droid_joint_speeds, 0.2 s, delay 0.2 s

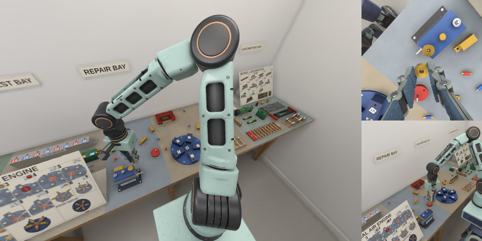R joints 29 36 78 125 -44 56 -76, 337 209 178, -1 0 -100, 48 88 -1, 22. Torso joints 426. Base. Camera -5 104 714, 65 -27 -71, -38 -92 0

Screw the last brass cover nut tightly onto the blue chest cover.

[-0.34, 0.44, 0.15, -0.22, -0.34, 0.37, -1.57, 0.89, 0.000, 0.000, 0.000, 0.00]
